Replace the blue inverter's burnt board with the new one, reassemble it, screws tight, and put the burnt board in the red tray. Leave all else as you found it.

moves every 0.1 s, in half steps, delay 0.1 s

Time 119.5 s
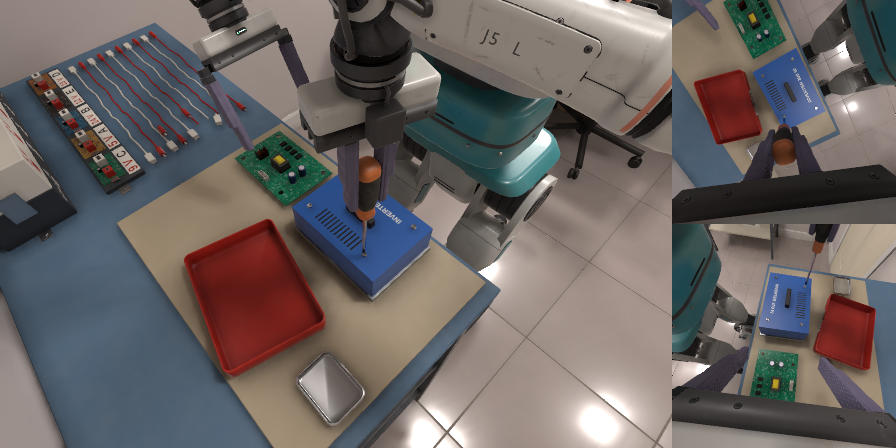C555 R472613376533587463425500434128e446568475 L505598323499600500596501528029e568542283

L500500500500608500500
L500500500500608500500e494520496
L500500500500608500500
L500500500498608501500
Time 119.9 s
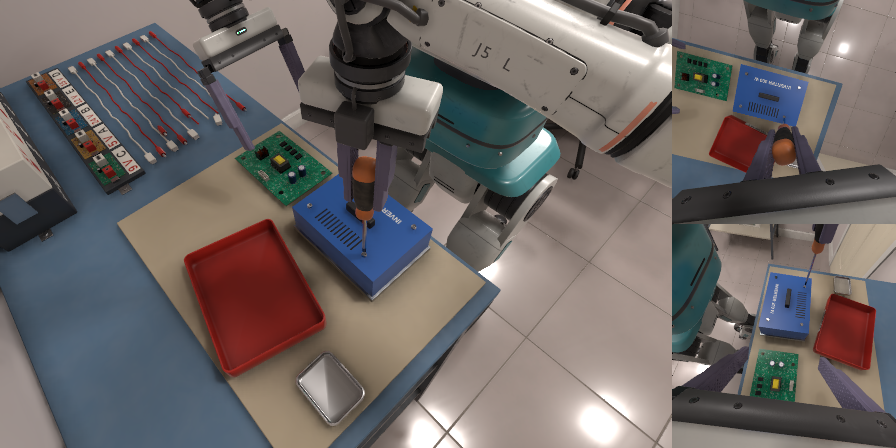C555 R472613377533587463425501434128e446568475 L505598323500600501590501457029e566546282

L500502500500602500500e497506499
L500502500500564500500
hold
hold
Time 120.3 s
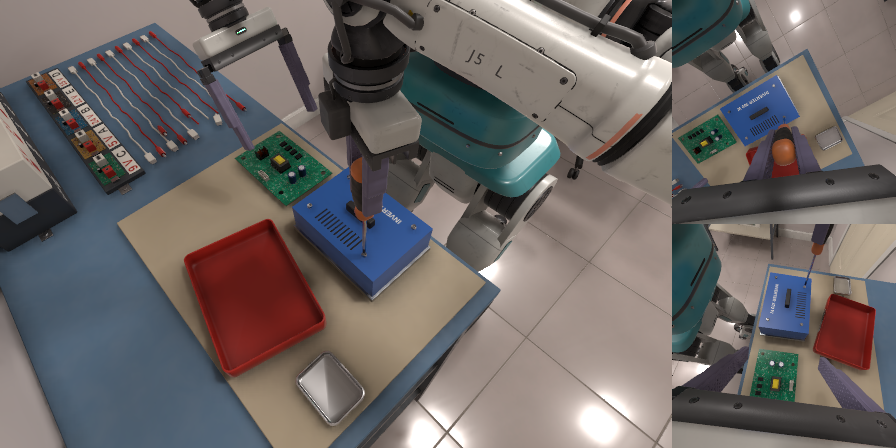C555 R472613376533587463425500434128e446568475 L505598323500600501532500405029e565548282

L500498500
L500500500500502500500
L500508500500510500500
L500518500
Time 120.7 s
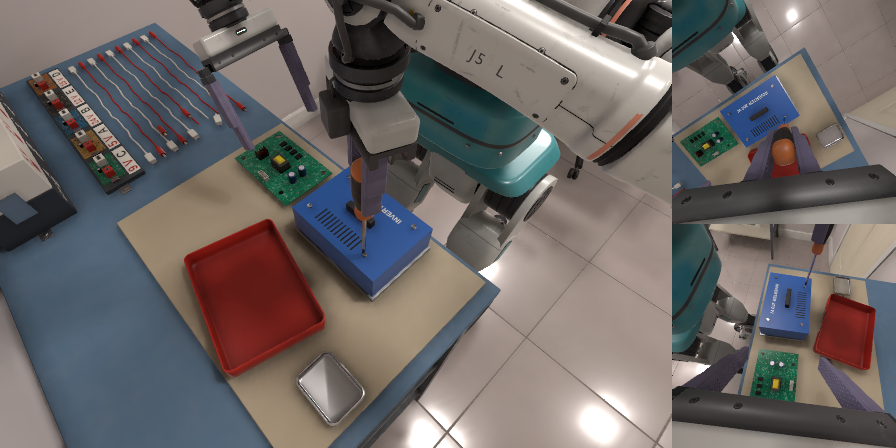C555 R472613377533587463425501434128e446568475 L505599323500600501530500404029e565548282

L500514500500466500500e506498498
L500506500500418500500e509484500
L500504500500396500500
L500504500500390500500
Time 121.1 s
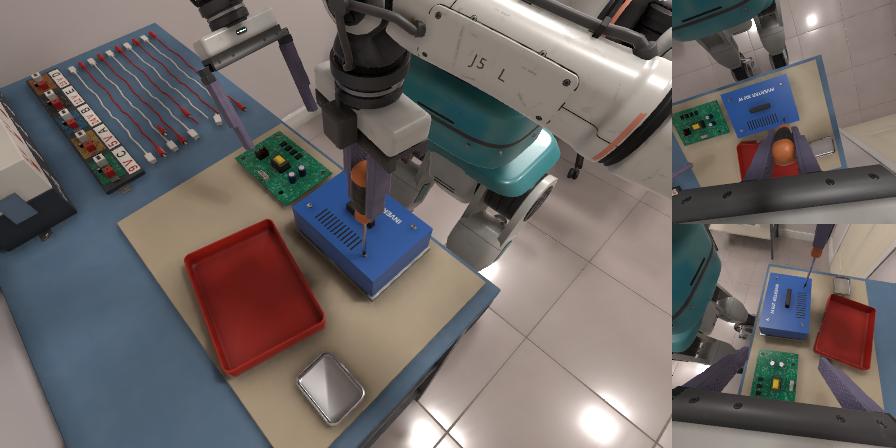C555 R472613377533587463425500434128e446568475 L505600323500600501562501422029e566547281

L500504500500388500500e510480502
L500504500500390500500
L500504500500390500500
L500504500500390500500e509478505
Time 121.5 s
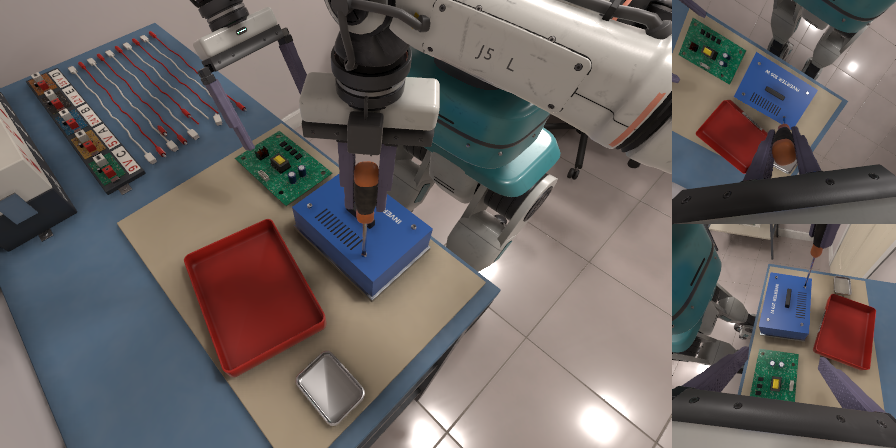C555 R472613377533587463425500434128e446568475 L505600323499600500600501494029e568544282

L499504498500390500500
L499504498500388500500
L499504498500388500500e506476508
L500504500500390500500
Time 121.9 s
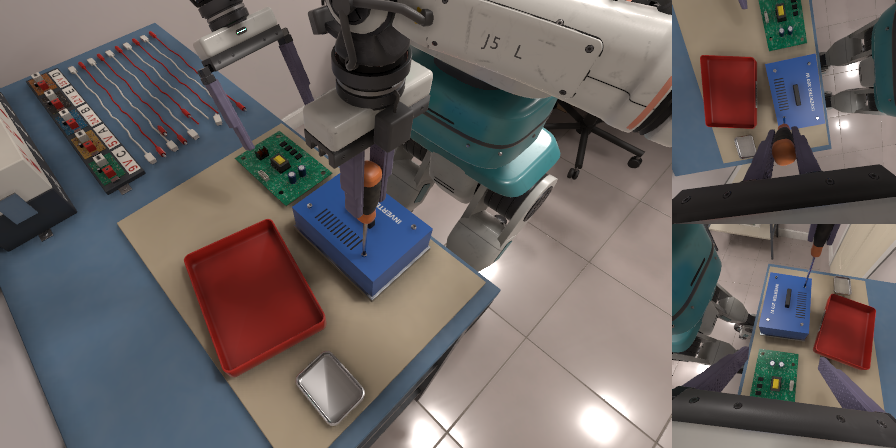C555 R472613377533587463425500434128e446568475 L505600323499600500571500570029e569539283

L500504500498390501500
L500504500500390500500e503472512
L499504498500390500500
L499504498500390500500
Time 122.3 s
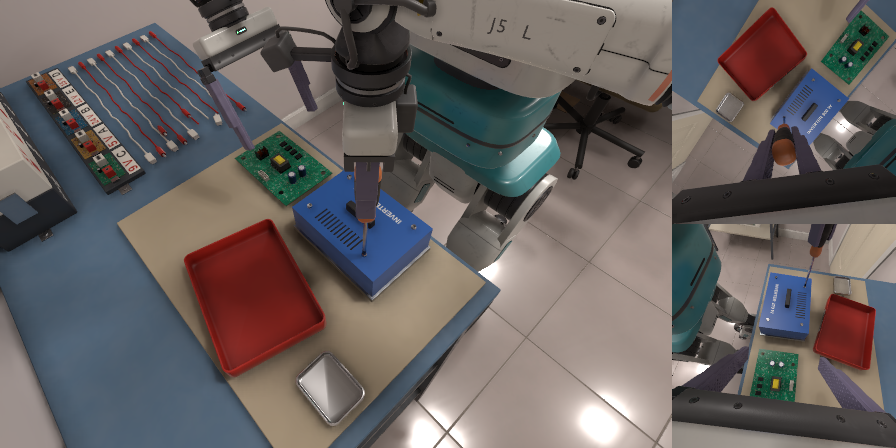C555 R472613377533587463425500434128e446568475 L505600323499600500495500600029e570534285

L499504498500390500500e505474515
L500504500500390500500
L500504500499390498500
L500504500499390498500e504470518
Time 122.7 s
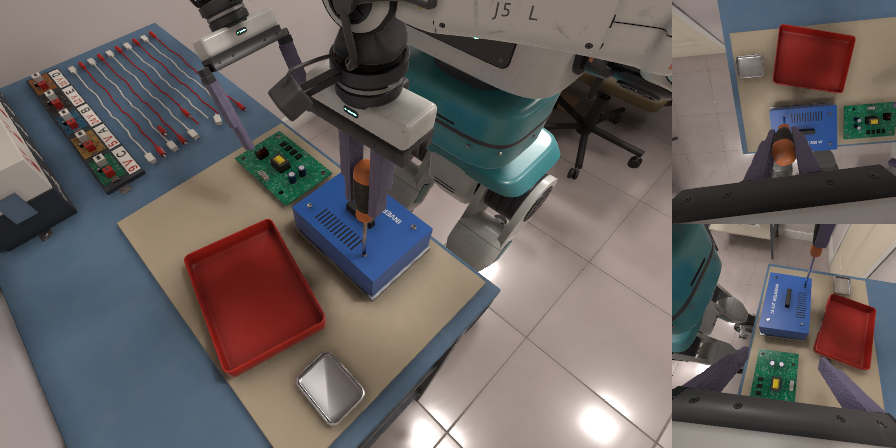C555 R472613377533587463425500434128e446568475 L505600323500600500422500563029e572528288

L502504499500390500500
L502502499500400500500
L502490499500444500500
L500478500499496498500
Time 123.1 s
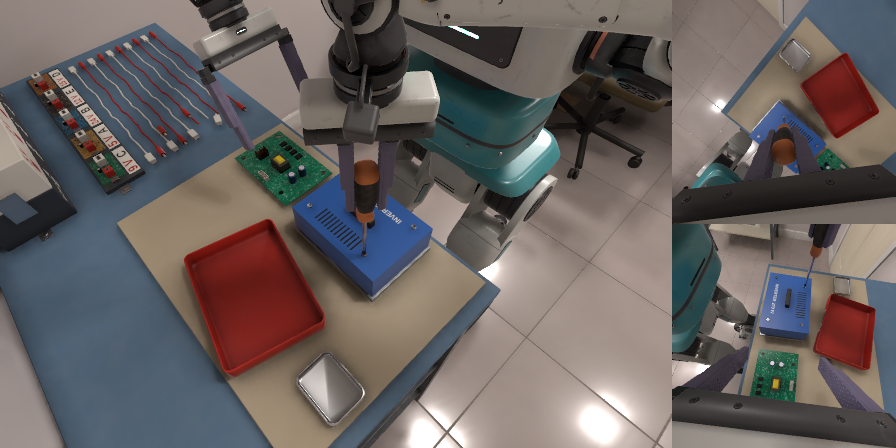C555 R472613377533587463425500434128e446568475 L505600323500600500400500493029e573523292

L500480500499550498500e497500499
L500494500500590500500e497514488
L500500500500606500500
L500502500500608500500
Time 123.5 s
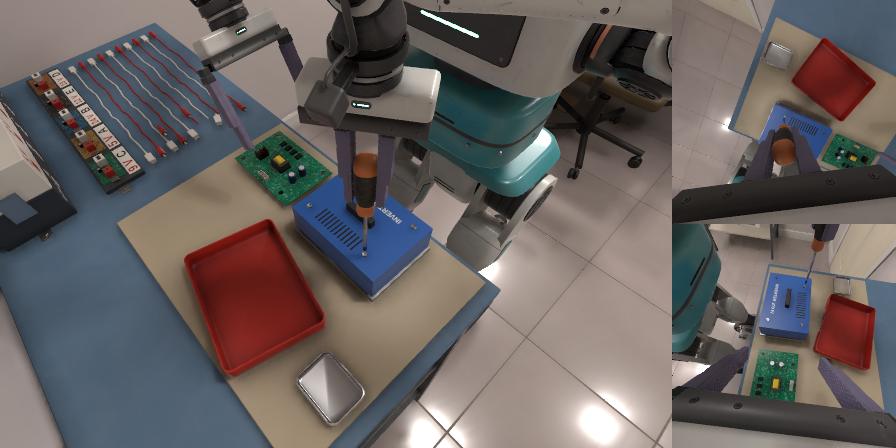C555 R472613377533587463425501434128e446568475 L505597323501600500407501538029e572523291

L498500501500608500500e495526485
L500500500500608500500
L500500500500608500500e497524488
L500502500500608500500
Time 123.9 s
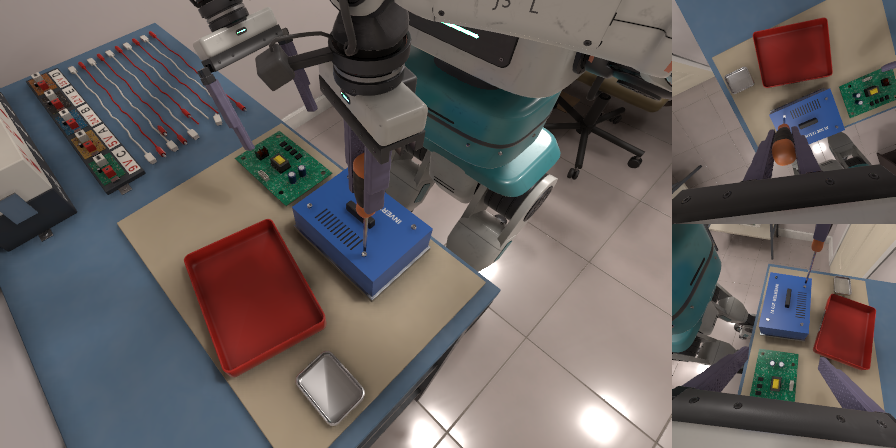C555 R472613377533587463425501434128e446568475 L505597323500600499466501594029e571530287

L500502500498608501500
L500500500500608500500e495522489
L500500500500610500500
L498500501500610500500
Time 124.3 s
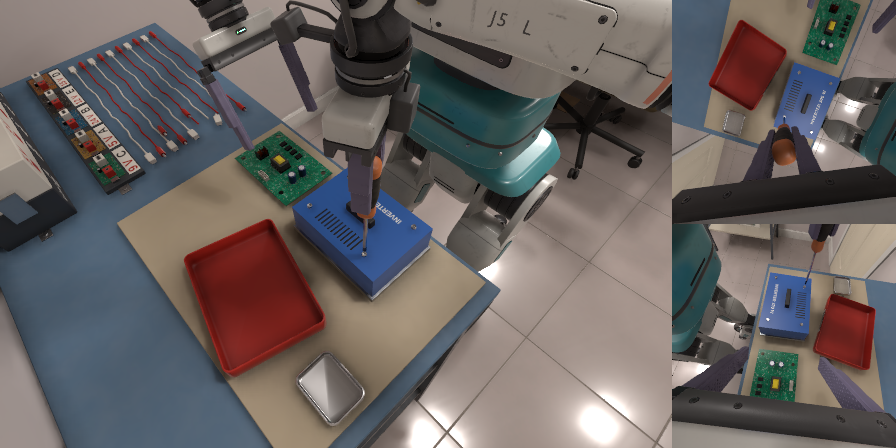C555 R472613376533587463425500434128e446568475 L505597323499600500546501589029e570535285

L500502500500608500500e495522493
L500502500500608500500
L500500500498608501500e495520493
L500500500498608501500
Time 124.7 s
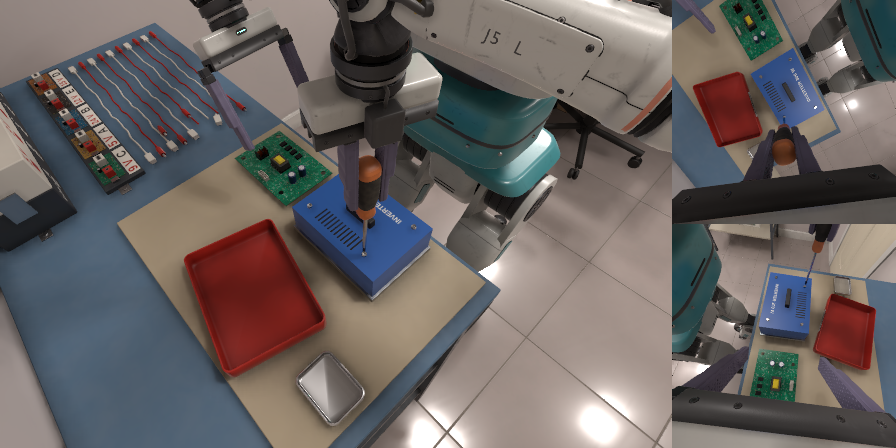C555 R472613377533587463425500434128e446568475 L505598323499600500597501525029e568541283

L501502502500610500500e494518496
L500502500500610500500
L500500500500608500500
L500500500500608500500e492518497
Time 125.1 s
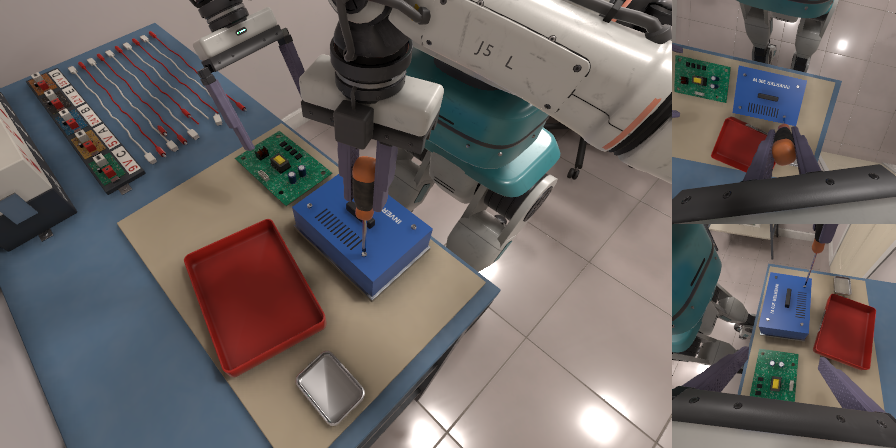C555 R472613377533587463425501434128e446568475 L505598323499600501588501453029e567545282

L500500500500608500500
L500500500500602500500e501494502
L500500500500562500500
L500498500500520500500
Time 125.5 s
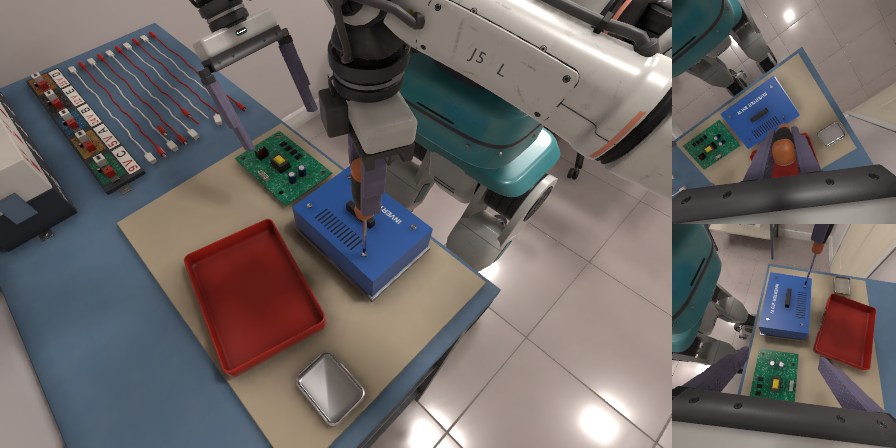C555 R472613376533587463425501434128e446568475 L505598323500600501521501402029e566548282

L500500500
hold
L500502500500502500500
L500510500500510500500
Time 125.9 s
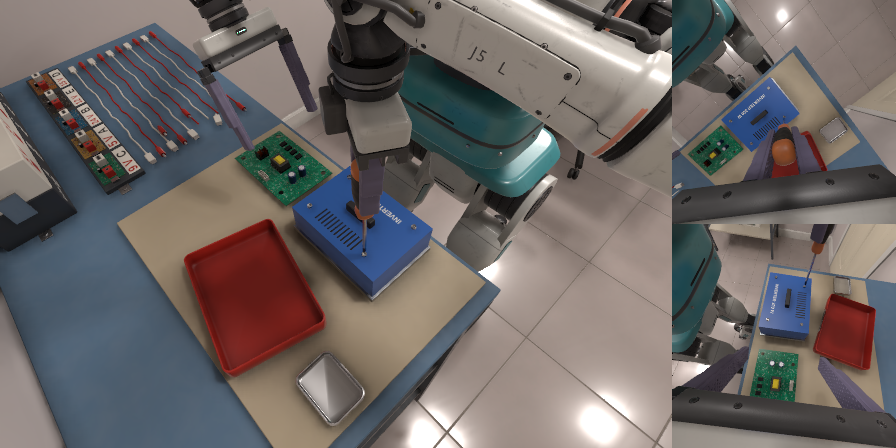C555 R472613377533587463425500434128e446568475 L505598323500600501518501402029e566547282

L500518500
L500514500500466500500e506498498
L500506500500418500500e509484500
L500506500500396500500
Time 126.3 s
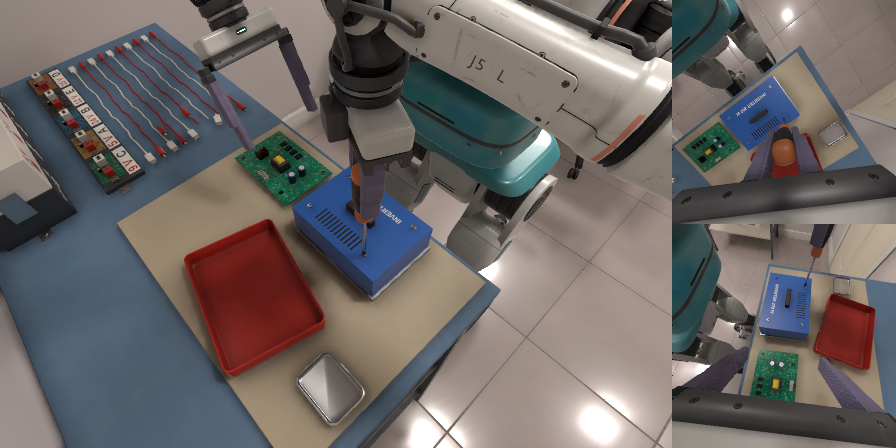C555 R472613377533587463425500434128e446568475 L505600323500600501524501403029e566548281

L500506500500390500500e510482502
L500506500500388500500
L500506500500390500500
L500506500500390500500e507478506
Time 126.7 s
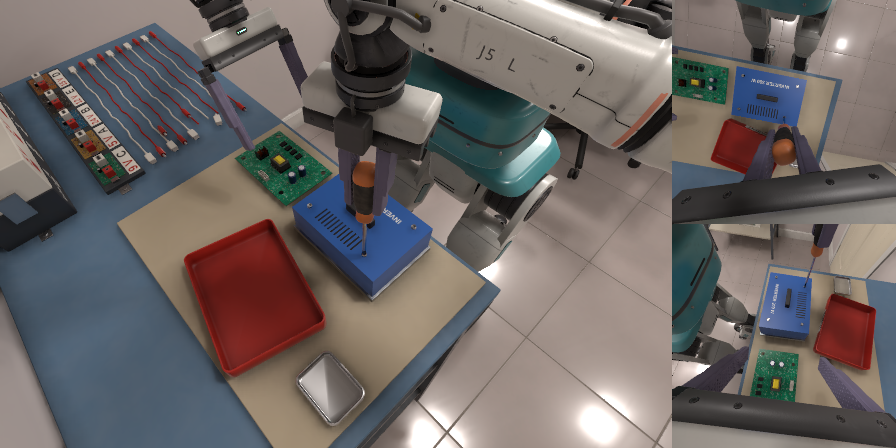C555 R472613377533587463425500434128e446568475 L505600323499600501592501461029e568543282

L500506500500390500500
L500506500500390500500e506476508
L499506498500390500500
L499506498500390500500
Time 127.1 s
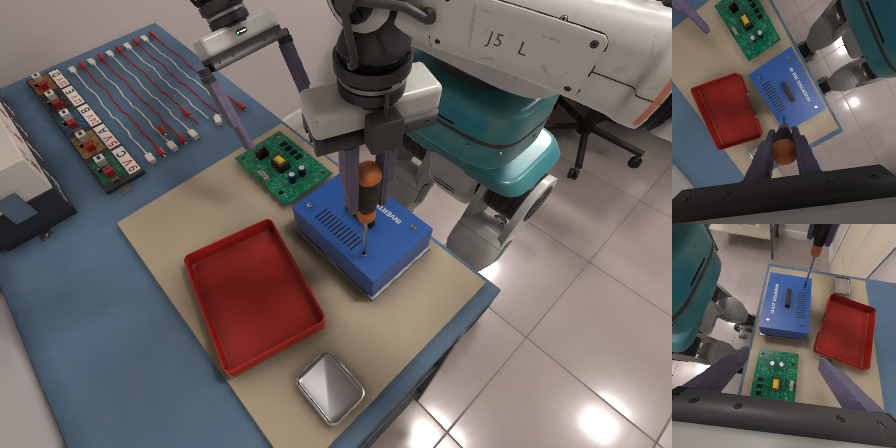C555 R472613377533587463425500434128e446568475 L505600323499600500591501541029e570538283

L499506498500388500500e504476509
L500506500500388500500
L500506500500390500500e504472514
L500506500499390498500
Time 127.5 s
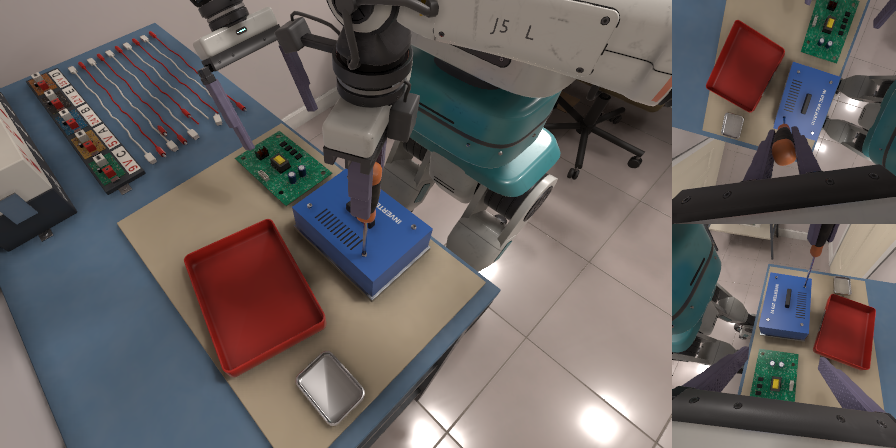C555 R472613377533587463425500434128e446568475 L505600323499600500530501596029e571534285

L499506498499390498500
L499506498500390500500e505474515
L502506499500388500500
L502506499500390500500e504470518
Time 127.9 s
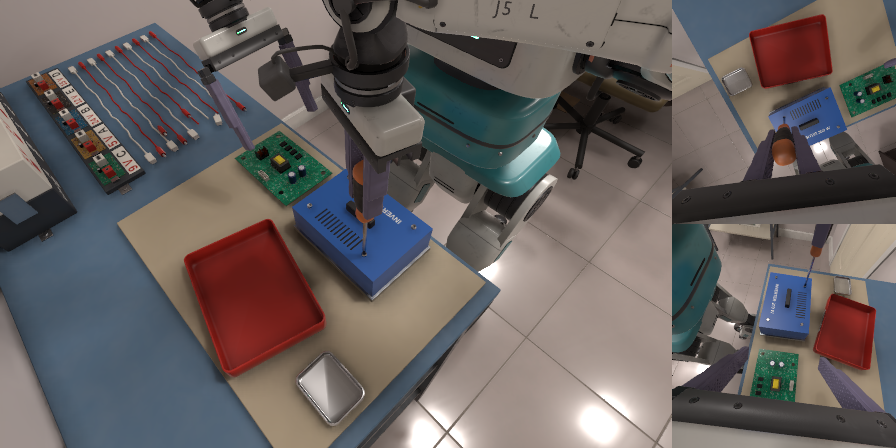C555 R472613377533587463425500434128e446568475 L505600323500600500449500586029e572528288

L500506500500390500500
L500504500499390498500
L500502500499398498500e503472523
L502490499500442500500
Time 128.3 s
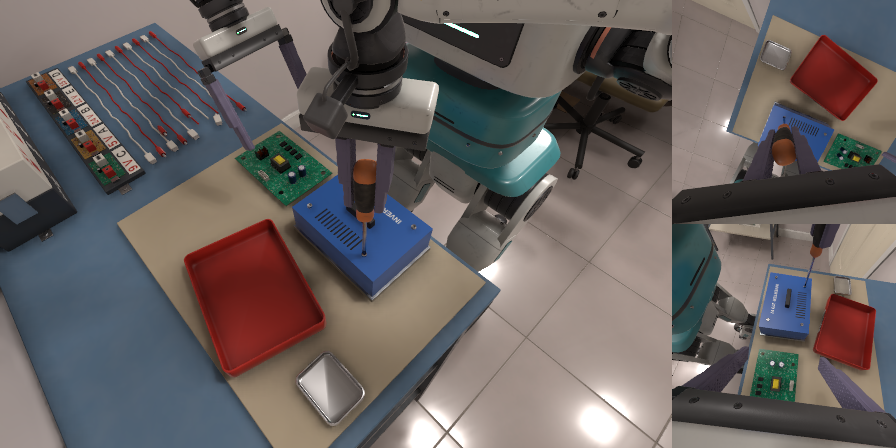C555 R472613377533587463425501434128e446568475 L505600323501600500402501521029e572522292

L502480499500494500500
L500482500500550500500
L498494501500590500500e495520485
L499500498500604500500
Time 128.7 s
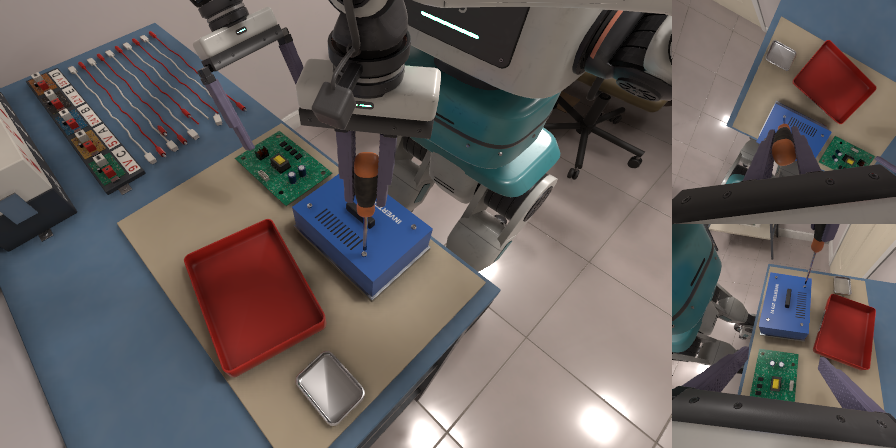C555 R472613377533587463425500434128e446568475 L505597323500600500405500532029e573520293

L500500500500608500500
L500500500500608500500e495526483
L500502500498608501500
L500502500498608501500e494524487
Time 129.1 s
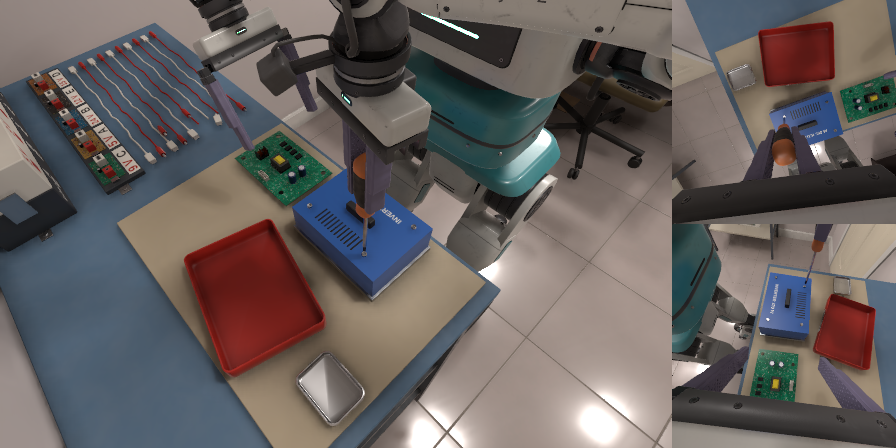C555 R472613376533587463425501434128e446568475 L505597323500600500459500591029e572526289

L500500500499608498500
L500500500499608498500e493524488
L500502500500610500500
L501500502500610500500e497524488
